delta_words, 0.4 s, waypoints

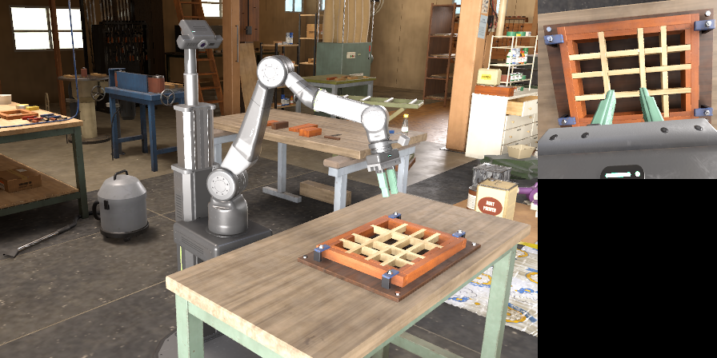R 366 475 1499, 22 95 -21, -70 0 -72, 36. Base. Camera 670, 0 28 96, 100 -1 0

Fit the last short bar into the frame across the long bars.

done
